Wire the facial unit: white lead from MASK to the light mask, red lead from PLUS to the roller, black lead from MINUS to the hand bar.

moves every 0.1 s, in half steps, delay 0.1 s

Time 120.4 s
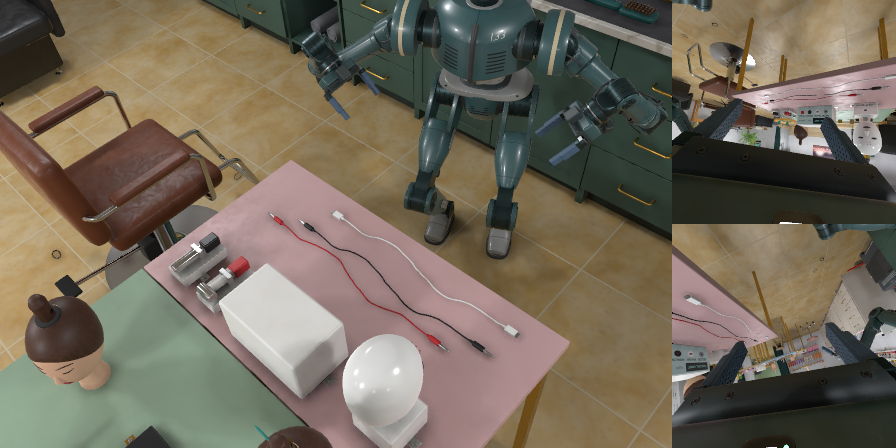C548 R489786616557565449574486566110e461808694 L605788558424564489507491401110e686804601

hold
R500496500 L500496500
R500484500e500484500 L500484500e500484500
R500470500e502468500 L500470500e500468502
R500458500e500458500 L500456500e500456500
R500448500e494452497 L500448500e501452494
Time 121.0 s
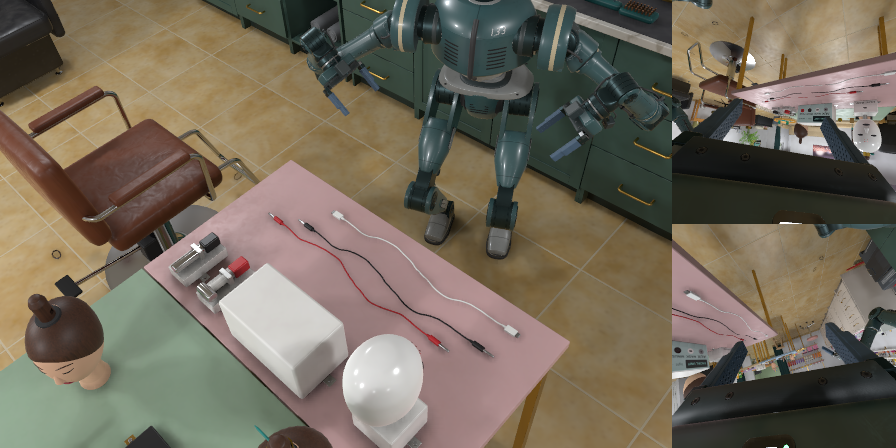C548 R489782616557565449574487566110e461804694 L605783558424564489507491401110e686800601

R500448500e494452497 L500450500e501452494
R500456500e498458500 L500458500e500458500
R500460500e500460500 L500460500e500460500
R500462500e502462502 L500462500e500462500
R500462500e502462502 L500462500e500462502
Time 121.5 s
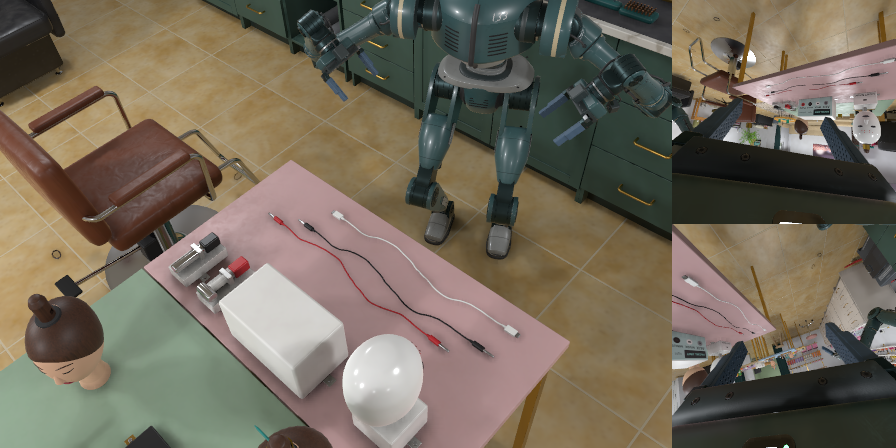C548 R489769616557565449574486566110e460792693 L605770558424564489507492401110e687788600

R500460500e502460500 L500460500e500460500
R500462500e502460500 L500460500e500460502
R500472500e508468503 L500470500e499466506
R500486500e508484503 L500486500e499482506
hold
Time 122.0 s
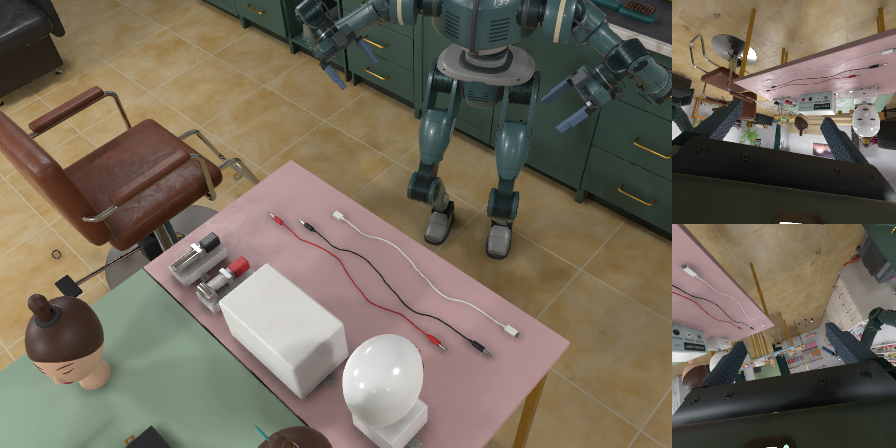C548 R489760616557565449574487566110e460781694 L605761558424564489507491401110e687777601

hold
hold
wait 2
B503501498
B510503494
B520505489
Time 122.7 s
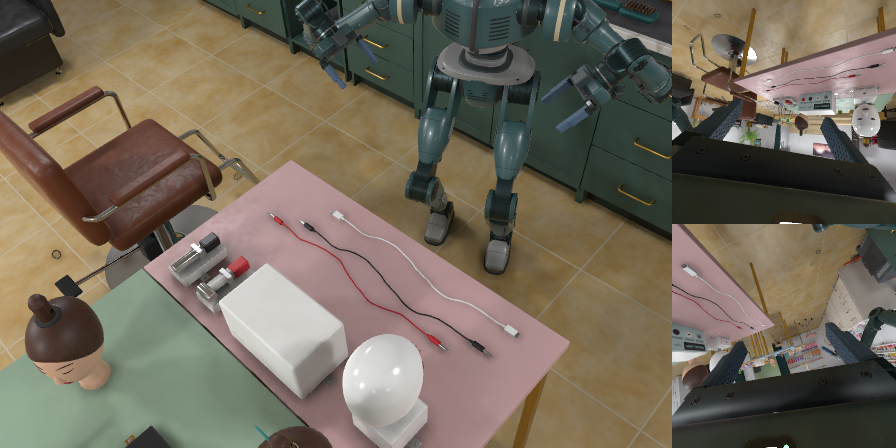C548 R489759616557565449574486566110e461781694 L605761558424564489507492401110e686777601

B530508483
B539510478
B546512474
B552513470
B558515466
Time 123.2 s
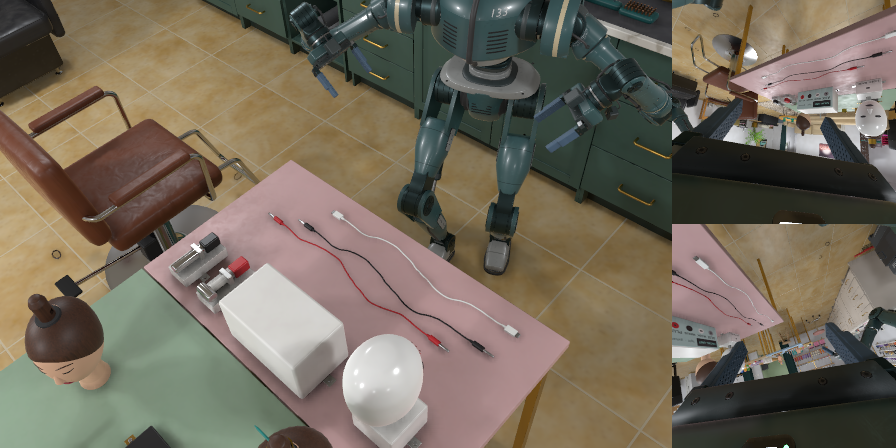C548 R483759605553565445579487560110e460781684 L594761539424564494500491400110e679777576

B562515464
B565516463
B566516462
B566516462
B564516464
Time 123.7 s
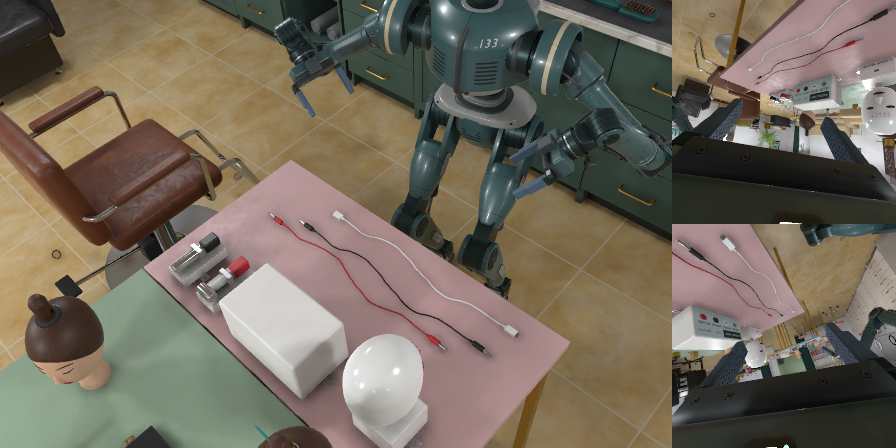C548 R471759586546565439585487550110e457781666 L573761507424564504488492401110e659777529

B561515465
B555514468
B550513470
B544511474
B538509479
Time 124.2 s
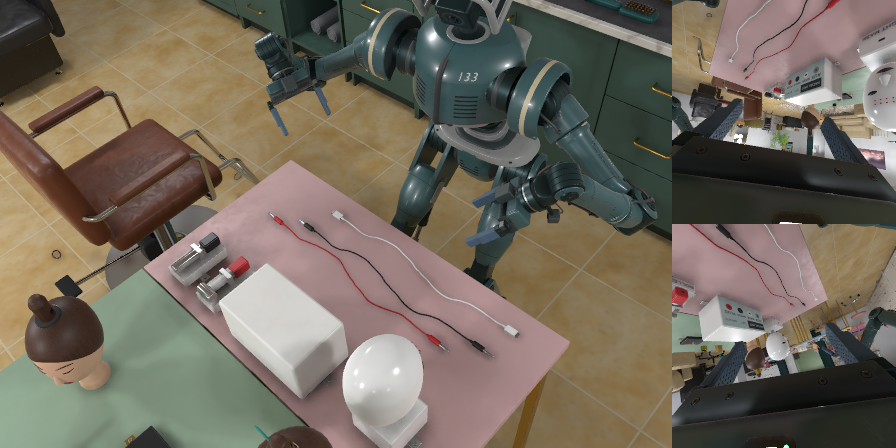C548 R453759567537565433592486538110e452781650 L543761474425565515474492404110e634777488

B529508484
B519505489
B509503494
hold
hold
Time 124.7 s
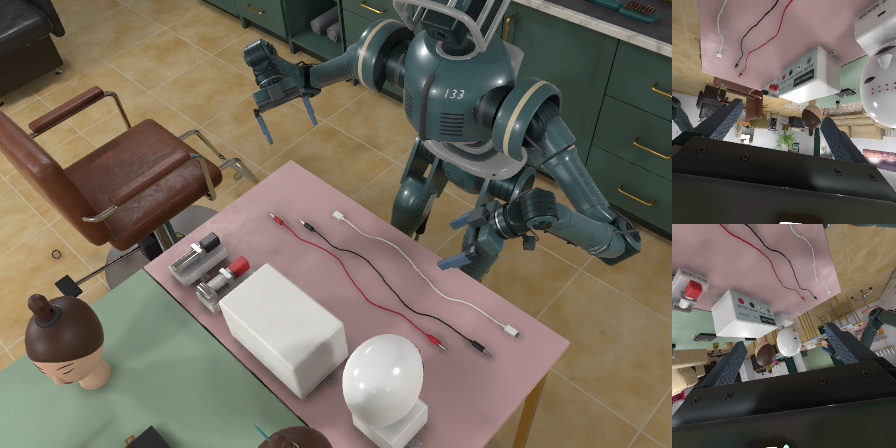C548 R446759560533565431594486532110e449781643 L530761462426564519468492405110e622777471

hold
hold
R500502498502500500460 L500502500500500498460
R503516496505496505460 L508514501495502493460
R505532493513492510460 L516530500490504484460
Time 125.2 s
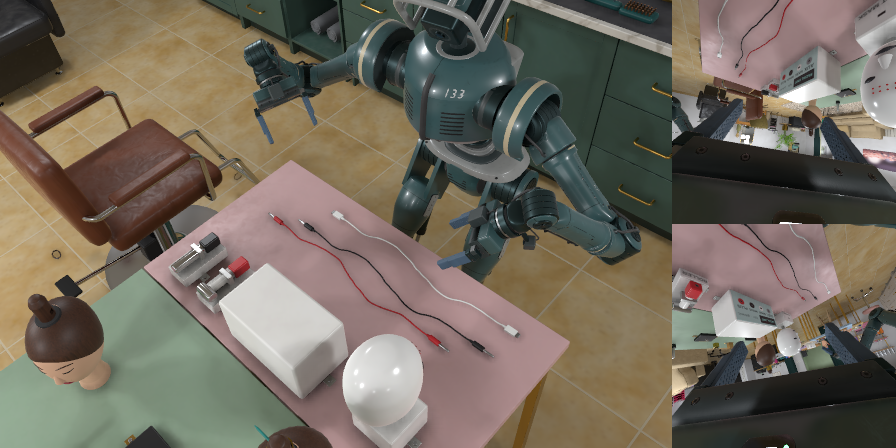C548 R446759560533565432594486532104e449780643 L530761462426565519469492405105e622777471

R510550489520490513460 L522544499487506476460
R512560488524488517460e484462514 L526556500484508469460
R516562490525486520460e479448519 L528558500482508467460
R519562495527486520464e477454505 L528558500482508467463
R521560497528486518500 L527556498482508467500
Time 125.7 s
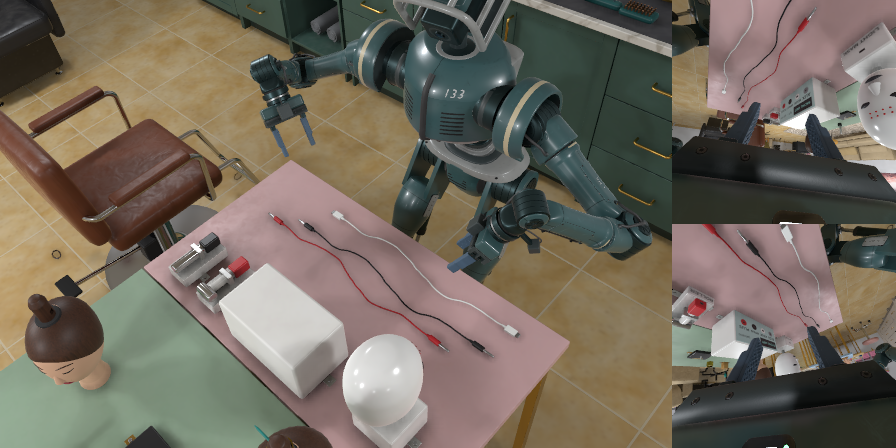C548 R449773557529581449591492540059e445772645 L536773462444582513461488409060e626771470

R523560497527486520500 L525558495482508467500
R522558499525486520500 L525556495482508467500
R524556501525488520500e483506461 L525556495482508467500
R526556504525488520500e479498461 L525554495480508467500e490486488
R526556504527488522500e478494456 L527556496480508467500e488488486
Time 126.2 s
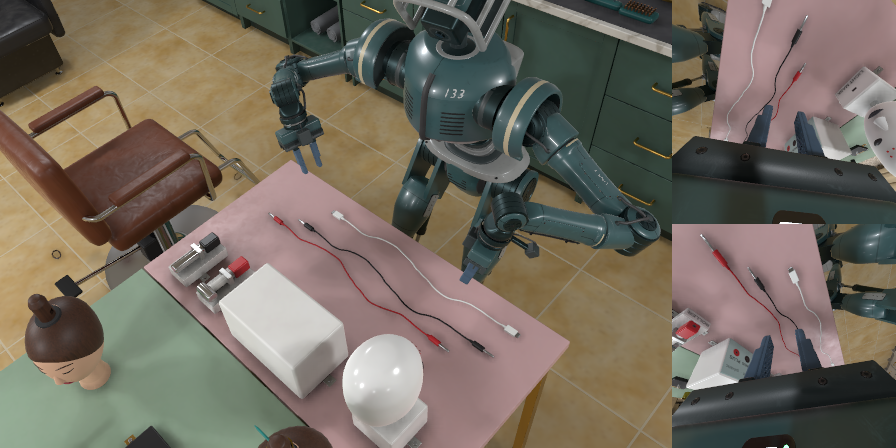C548 R454789557517595475587497550032e440770638 L543789461473596501450487414032e627766468

R526554504527488522500e480496453 L529554496482508467500e488492486
R525556506527486520500e483502447 L531554496482508467500e485498490
R525556508525486520500e485504445 L531554496482508467500e485500492
R523556507525488522500e488506440 L535558497482508467500e485506494
R522554505525488522500e491506434 L539556495482508467500e487506494
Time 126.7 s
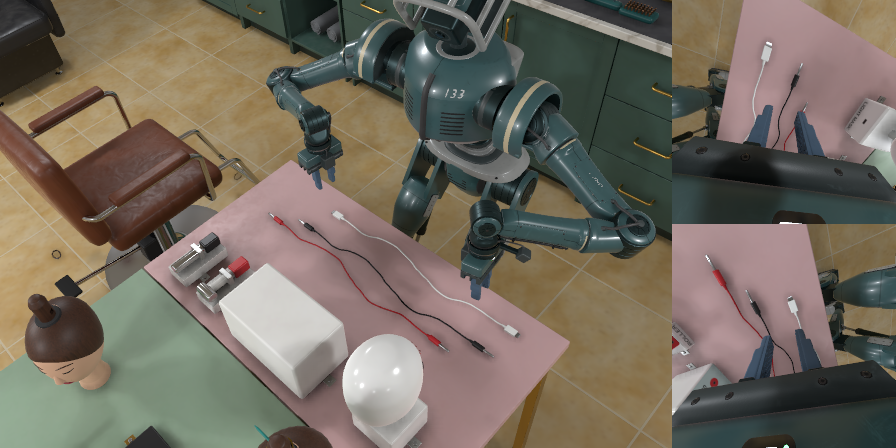C548 R461805558499600501580501560032e435770624 L551804460503599485440490421032e623764464

R522556505527488520500e494506428 L541556496482508467500e486512498
R520558505527488522500e496504425 L545558498482508467500e488516500
R518554504525488522500e500504427 L546558500482508469500e490510499
R514546504520490517500e501502436 L542548500484506473500e492504497
R508534503514494512500e501496450 L534536501489504480500e492500497
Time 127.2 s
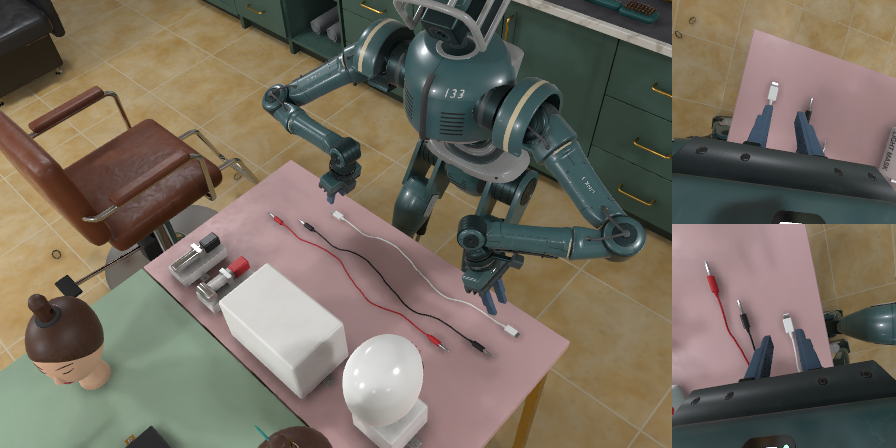C548 R467820559477594524573501568032e434772605 L563820459531589467432497427032e620767464

R504522501511496508500e501494466 L522524501494502487500e494498497
R504512501505498505500e501494478 L512512500497502494500e496496497
R502506500502498502500e498492488 L506506501e498496498
Re497490492 Le499494496
R500500500 L500500500
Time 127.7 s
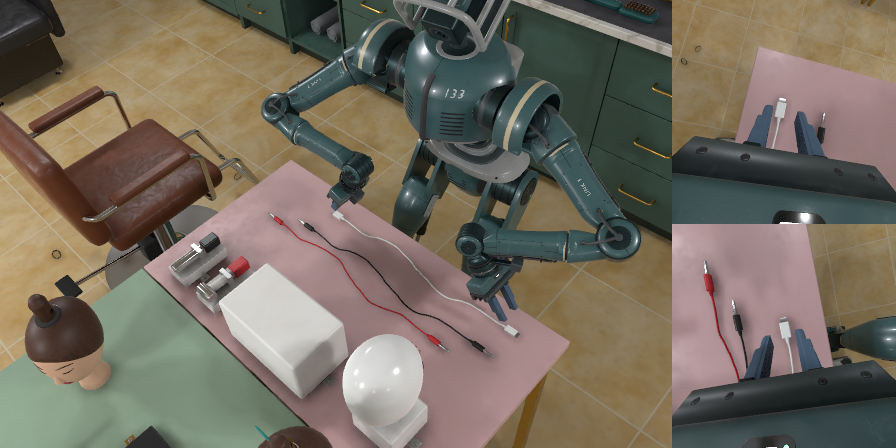C548 R468826559469590531570500571032e434770596 L569826459540583461430500429032e619766463

hold
hold
R495512505e496490501 L507512495
R488526510e492480503 L512528490
R486542512500502500500e492478499 L512544490
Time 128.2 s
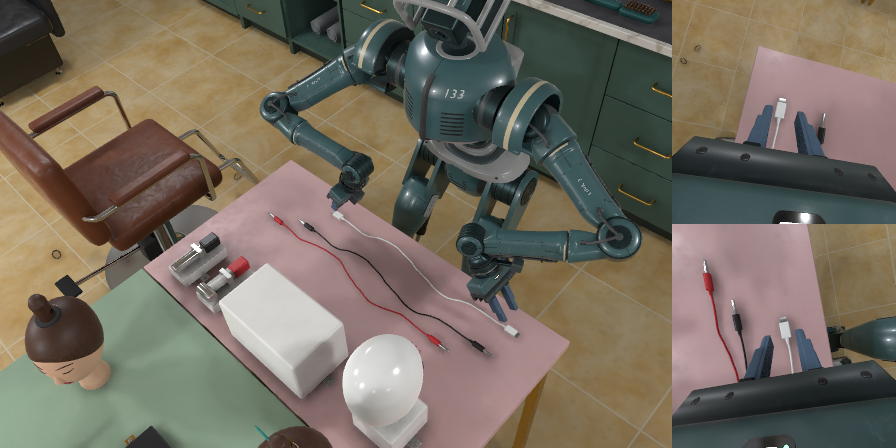C548 R467827559469590531570500571032e433768596 L569827459539583461430500429032e619765463

R490552511e498492498 L511554491
R495548505 L507550495
R498538502 L502538498
R500524500 L500524500500500500500
R500512500 L500514500
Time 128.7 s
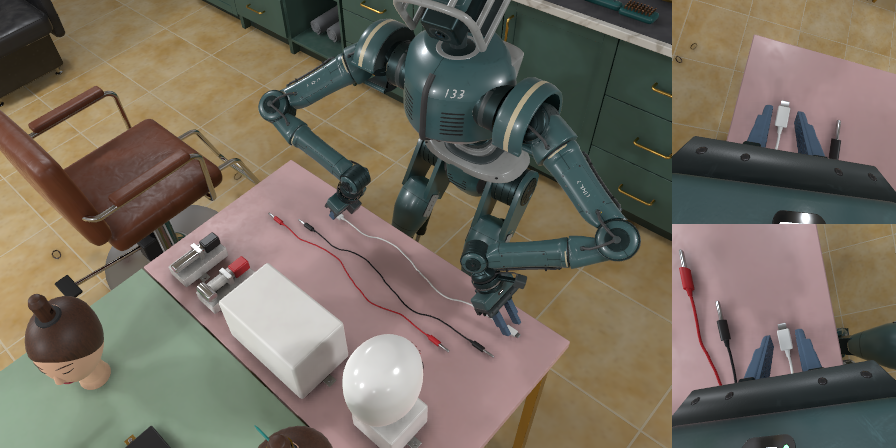C548 R465838561469590531571500570032e432767596 L571838457540583461430500429032e619768464

L500506500
hold
R500500500500500500468 L500500500500500500468
hold
hold
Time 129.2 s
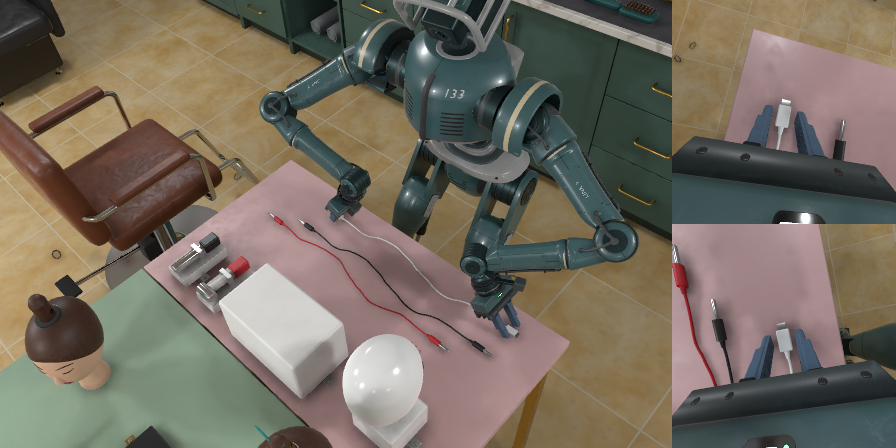C548 R465840561469590531571500571027e433768596 L571841457540583461429500429029e619769464

hold
hold
hold
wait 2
R501478492500498500500 L494478497500502500500
R501456482500492500500 L489456494500508500500
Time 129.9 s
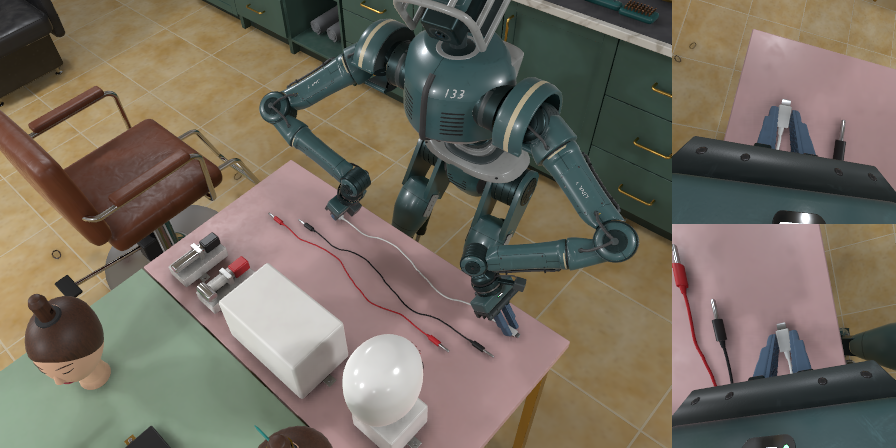C548 R465840561469590531571500571017e433768596 L571840457540583461429500429017e619769464

R501446466500480500500e491456460 L481448489500520500500
R500446454500468500500e494444445 L476450484500532500500
R502450442502462500500e499440435 L469454479500538500500
R505458434502462500500e505450438 L463458479498540500500
R504468430500462500500e512464445 L457466476500538500500
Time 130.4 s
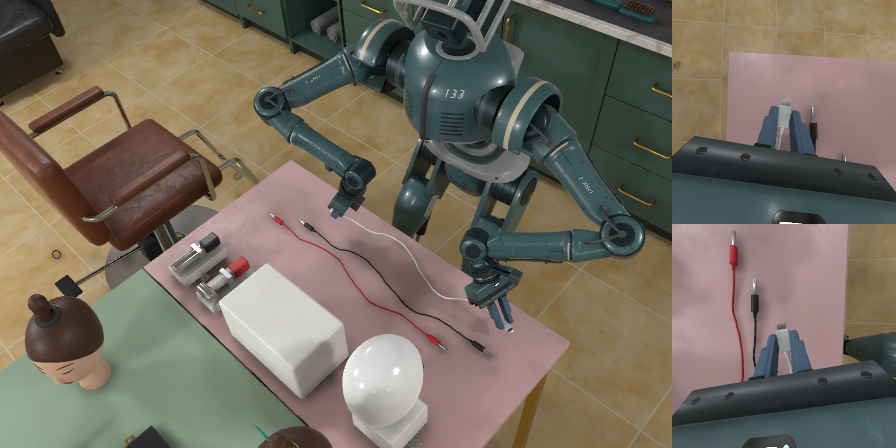C548 R466827551463590524554500584017e431757585 L566828453530583453416500446017e620764463

R504474426498462500500 L453472473500538500500
R505482422498462500500 L449480473500538500500
R505486420500462500500 L447486472500540502500
R505492422500462500500 L445492472500538502500
R505494420498462500500 L446496470500538500500
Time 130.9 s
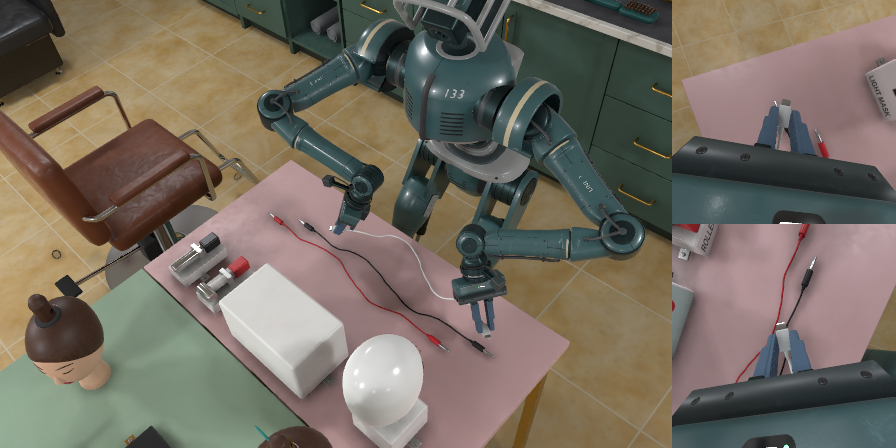C548 R467820531457590510521499598017e436750571 L553821446512583445402500480017e618761461

R503500420498462500500 L446500470500540500500
R503502420498462500500 L445504472500540502500
R503504422500460500500 L445506472500538502500
R501506421500460498500e517508478 L447508472500538502500
R499510421498462498500 L448512470500538502500
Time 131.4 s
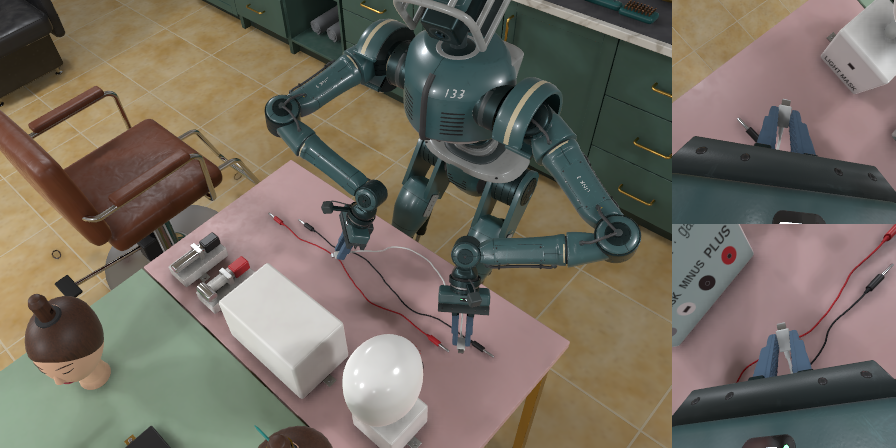C548 R468820509456590493484500599017e441747562 L538821438491583445401501516017e616761459

R499514423498462500500 L450512471500538500500
R495516423500462500500 L449514473500538500500
R494516424500462500500 L451516473500538502500
R491518424498460500500 L452518471500538502500
R488522428498462500500 L454518471500538502500
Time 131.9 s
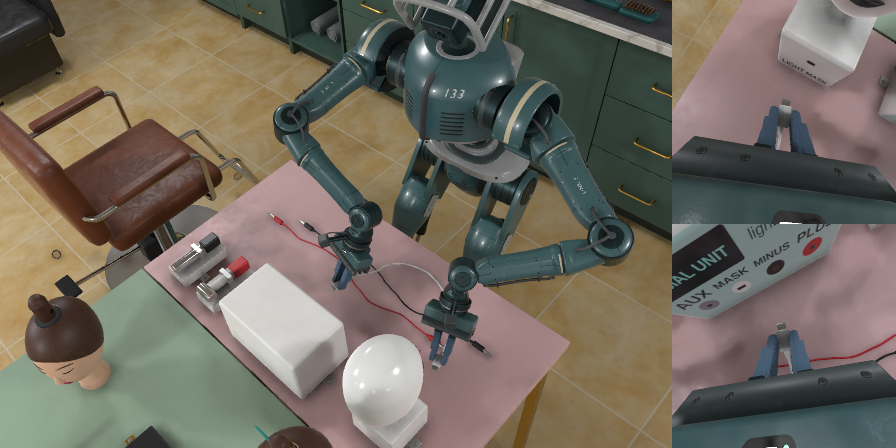C548 R467824487462590479450499587017e446749556 L524825430472583451414501550017e612761458

R488520444500470500500 L463516477500532500500
R487516460500476500500 L474512482500522500500
R489510474498486500500 L482508487500514500500
R492508483 L487506490
R497504492500498500500 L493504495
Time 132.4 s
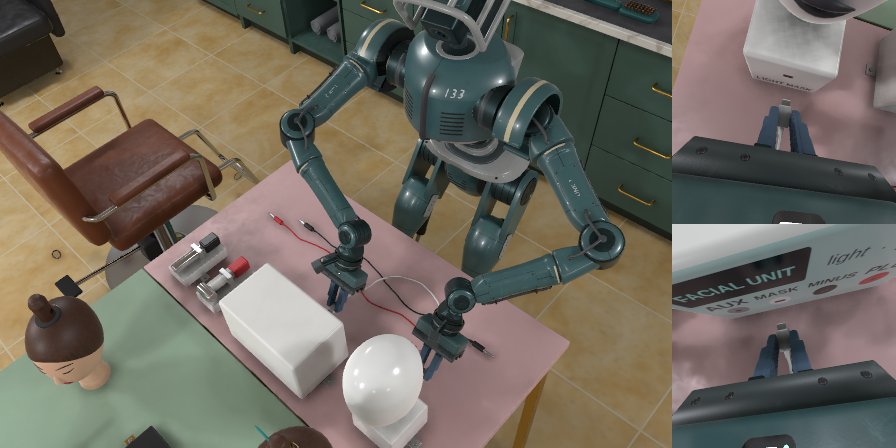C548 R464828473469590469430500571017e450751553 L514829424461583461430501571017e608762457

R500502498
hold
L500500500
hold
R500500500
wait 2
R494500499 L497500494
R488498496 L494500487502502500500
R481498493 L490500482
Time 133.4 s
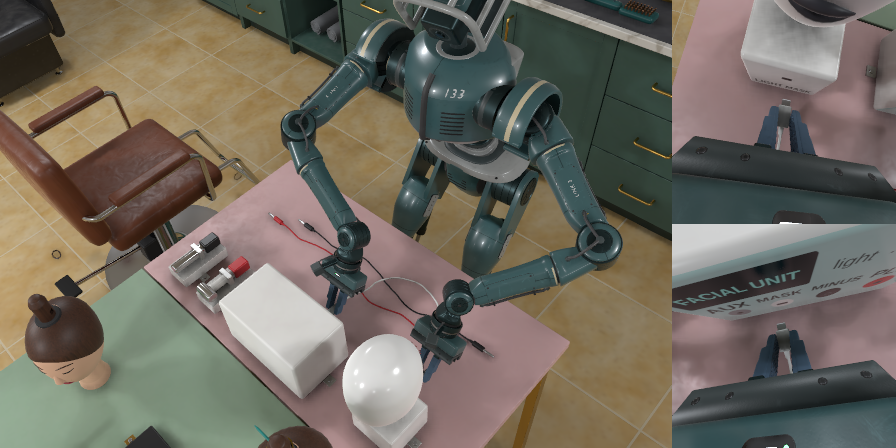C548 R463829472469590469429500570017e450752552 L513830423461583460430501571017e606763457

R479498491 L487498478
R483500490 L485498480
R487500490 L486500484
R491500491 L490500488
R491500491 L491500493
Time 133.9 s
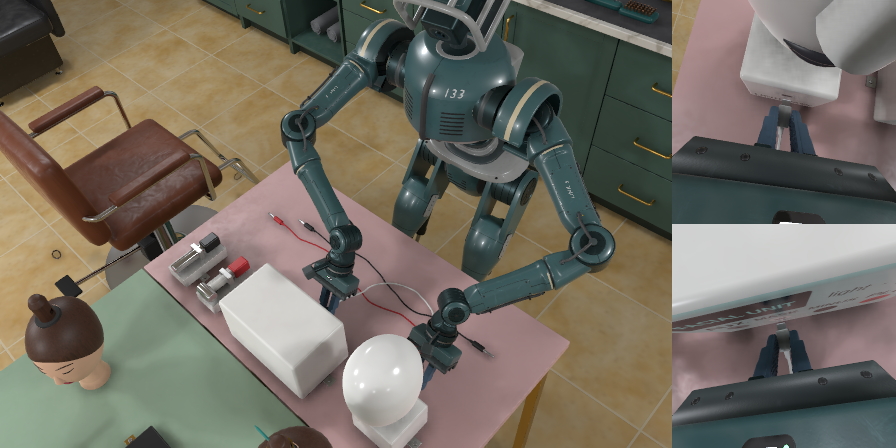C548 R458829470469590469429500571017e451752552 L510830418461584462430500572017e602763456

R493500493 L491500493
R491500493 L491500491
R488500488 L490500488
R484500486 L484500484
R480502481 L482500481
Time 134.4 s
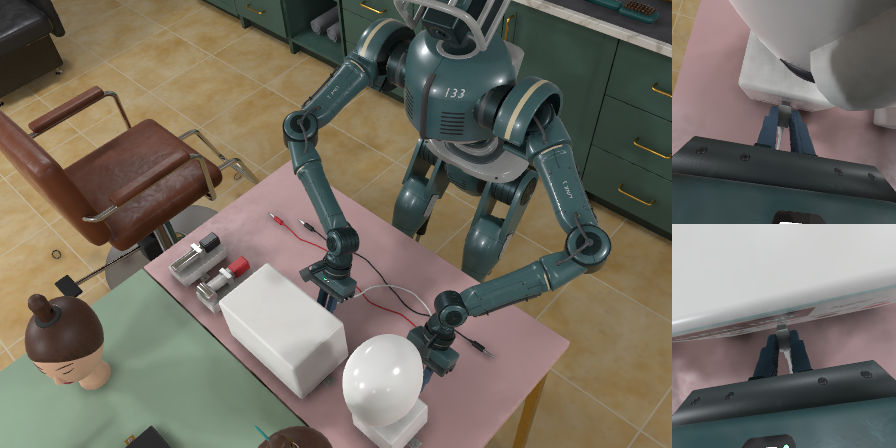C548 R457828469469590470429500570017e452752551 L509830417461584462430500572017e600763456

R479502479 L479500479
R475502476 L479500479
R479502479 L477500477
R477502479
R477502479494498503500
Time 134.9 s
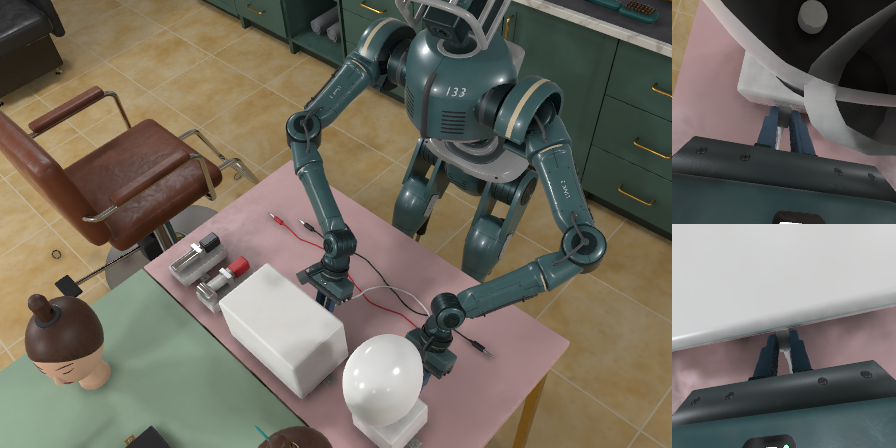C548 R456828467470591471429499571017e453753550 L508829416463585463430500571017e598764455

hold
hold
R486502486 L486500486
R493502495 L493500493
R496502499 L498500498
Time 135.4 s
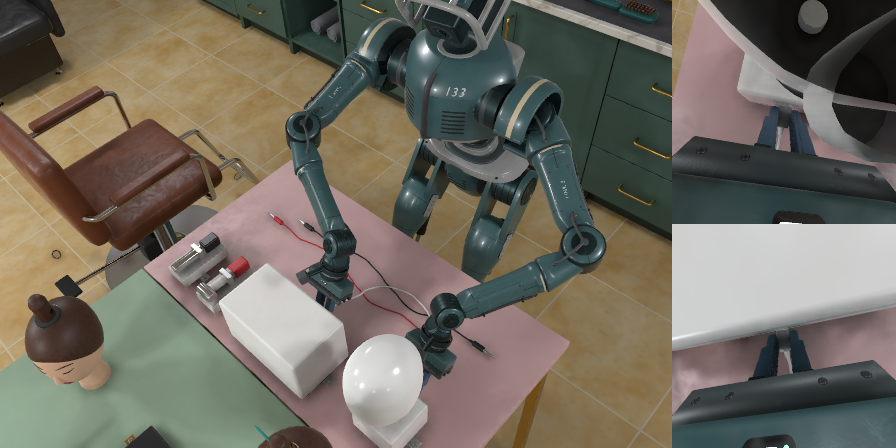C548 R456828467470591471429500571017e453753550 L508830416463585463430500571017e598763455

R500500502 L502500502
R500500502
hold
R500500502
hold
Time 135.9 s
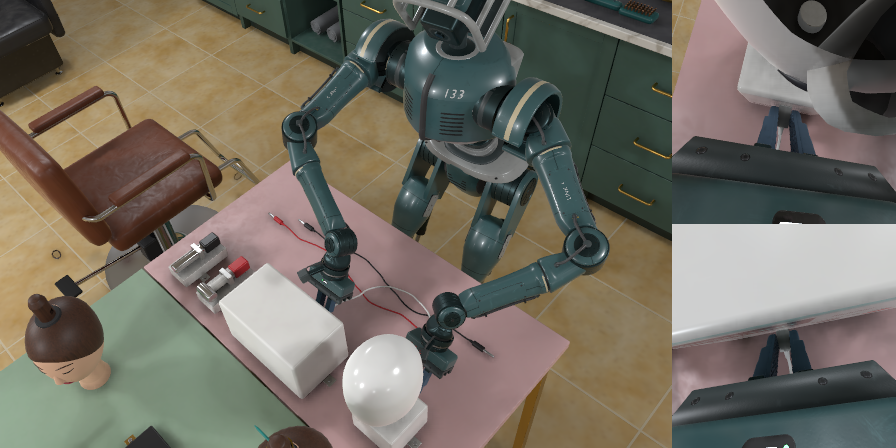C548 R456828467469590468429500570017e451752551 L508830416461584461430500571017e600764455

R502500502500500500514 L502500502500500500514
hold
hold
hold
R500498502500500500497 L502498502500500500497
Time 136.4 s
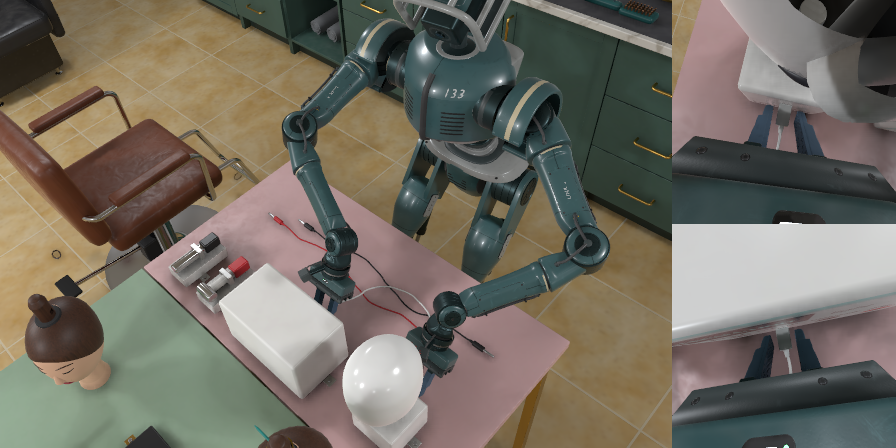C548 R456828468469590468429500570031e451752551 L508830416461584461430500571031e600764456

R506484515 L509484509
R510468530500504500500 L516470518502496500500
R505462547500516498500 L519466521502484500500
R494466560502530498500 L517474521502472500500
R487476567502536498500 L515482520504466501500
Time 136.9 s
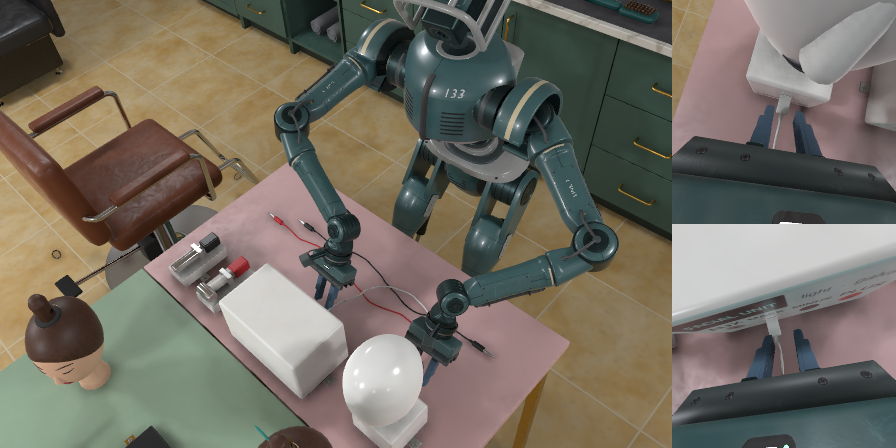C548 R457822476467590471435501576028e447748555 L512824420464584459424499565028e603761456

R482482570500536498500 L515484522504464499500
R478488570500536498500 L515486524504466499500
R474490569500536498500 L513486524502466498500
R472494569502536498500 L512490526504466499500
R472496569502536498500 L511492526504466499500
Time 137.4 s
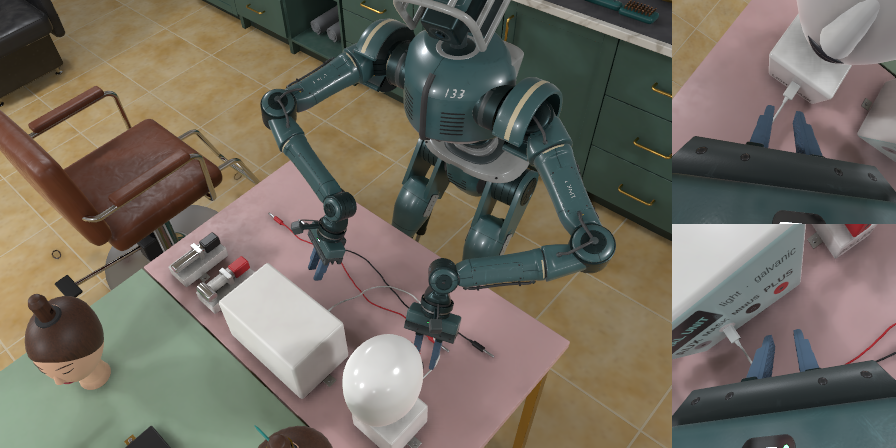C548 R452818495461591483464502593028e439744565 L516819426479585452407498537028e602762456

R472498569500536498500 L512494528504466499500
R470500569501536496500 L512496530502464498500
R470502569503536496500 L510498532502464500500
R470504567502534498500 L508500529504466501500
R470506567500534498500 L508502529504466499500
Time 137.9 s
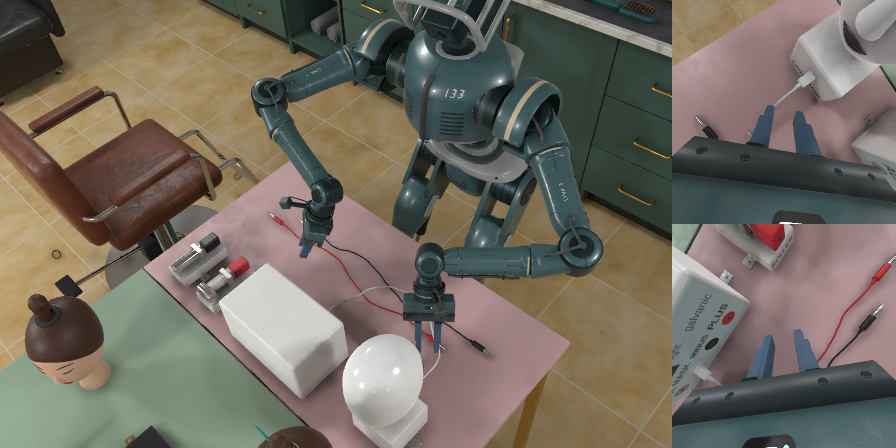C548 R444817513460592497498502600028e432744576 L518818434495587450400497504028e597765456

R470506567500536498500 L508504531504466499500
R469506564500536498500 L508506531504466499500
R468506566500536498500 L507508533504466499500e471510502
R471508565500534498500 L505510533502466498500e472504500
R471510565502534498500 L506510531502466498500e472498498
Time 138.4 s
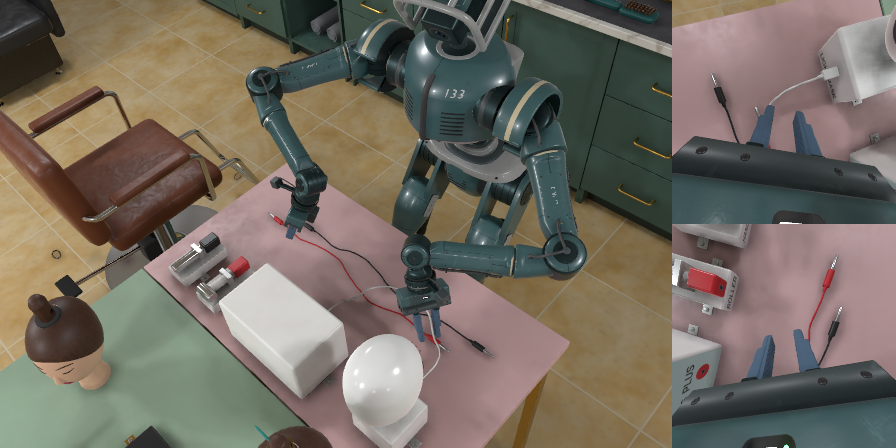C548 R436819530463592509528502596028e428745590 L520819442510588454403498475028e589769456

R468512566502536498500 L506512531504466499500e472494498
R471512565500536498500 L506512531504466499500e474494498
R471514565500536498500 L504514529504464501500e476496499
R473514561500534498500 L504516527504466501500e478496499
R479514552500528498500 L505516523502472498500e482492497
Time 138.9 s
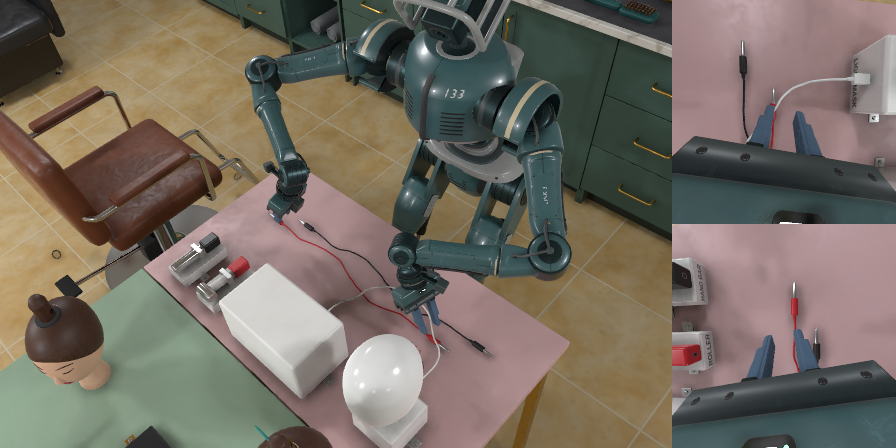C548 R427823550471593522561501579028e426746604 L522823451525590463418499442028e582768456

R485512538500520498500 L503512519502480500500e486486496
R490508525502514500500 L502508512502486500500e490488497
R494504513500508500500 L501504504502492500500e494492497
R497502506500504500500 L500502502e496492497
Le496490497
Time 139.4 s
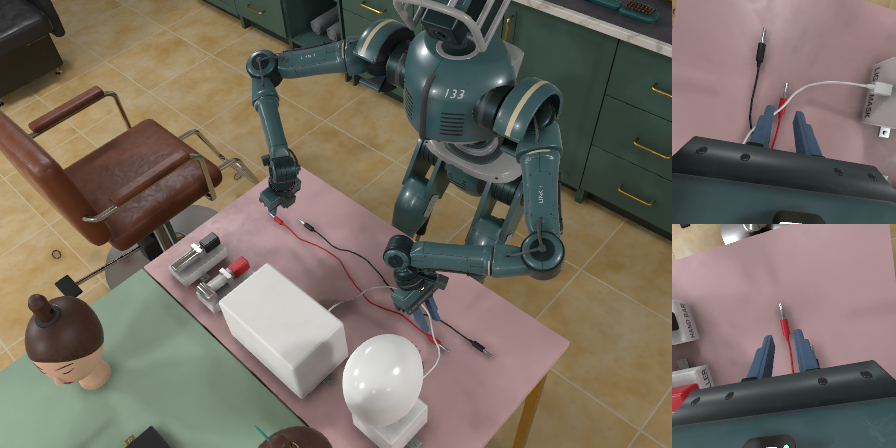C548 R424825557475593526572500569028e426746612 L523826455530590469428500431028e579765455

R500500500 L500500500500500500500
hold
hold
hold
R498506502 L488506512500500500495
R495510503 L479516523
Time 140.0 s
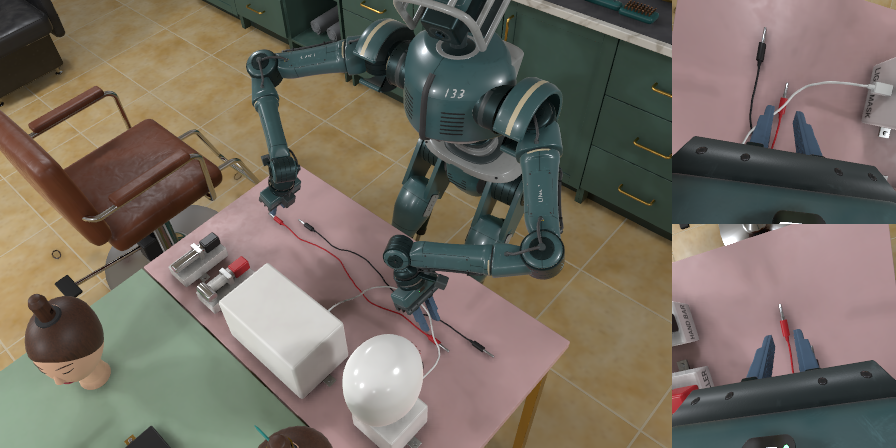C548 R424825557475593526572500569028e426746612 L522826455530590469428500431028e578764455

R493516507 L474536527
R495520507 L479554521
R495522505 L486554514
R495522505 L495544503
R497522504 L505532495
